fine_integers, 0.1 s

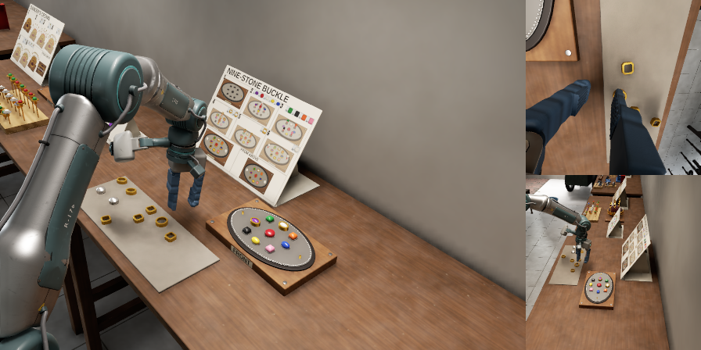R 594 244 77, -13 6 -99, -87 48 14, 37. Base. Camera -77 -452 785, 71 46 -54, 58 -81 7
59412,24383,7691,15579,-26262,-1802,3729,0,0,0

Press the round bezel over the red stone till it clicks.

57198,28084,5600,15465,-26427,-1876,3729,8,-8,0
